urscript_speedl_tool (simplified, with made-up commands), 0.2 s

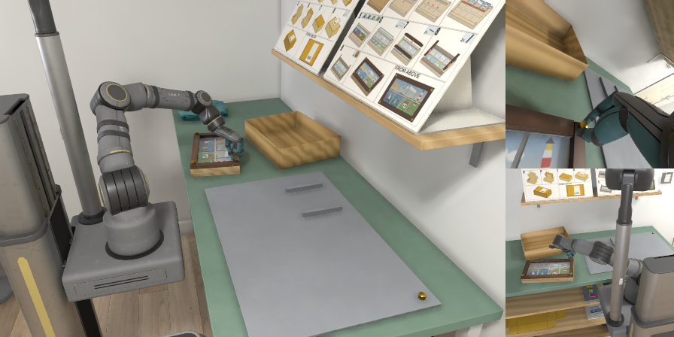R -77 571 1210, 5 100 -3, 89 -5 -44, 2, tips 13 29 105, 13 49 105, 6 38 53. Base. Camera 631, -1 45 89, 100 3 0

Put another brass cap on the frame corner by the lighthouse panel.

speedl(in_tool([-0.005, -0.002, -0.001, 0.00, 0.00, 0.00]), a=5)
rq_move(255)
set_thumb([0.007, 0.000, 0.003])
set_index([0.000, 0.000, 0.000])
set_middle([0.000, 0.000, 0.000])
set_base([0.000, 0.000, 0.00])
